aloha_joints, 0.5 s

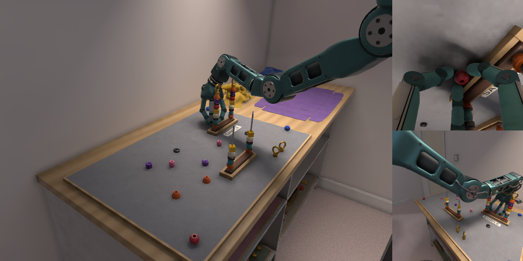R joints 22 48 54 18 -76 162, 616 -164 31, -16 16 -97, -99 0 16, 28, tips 0 -16 152, 22 13 153, -22 13 153. Torso joints 614. Base. Camera 52 737 510, 52 -73 -44, -81 -59 2
[0.380, 0.841, 0.938, 0.321, -1.322, 2.820, 0.19, 0.000, -0.016, 0.152, 0.022, 0.013, 0.153, -0.022, 0.013, 0.153, 0.614, 0.000, 0.000, 0.000]

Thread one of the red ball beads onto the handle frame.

[0.380, 0.839, 0.940, 0.321, -1.322, 2.820, 0.09, 0.000, -0.006, 0.152, 0.017, 0.010, 0.152, -0.017, 0.010, 0.153, 0.614, 0.000, 0.000, 0.000]
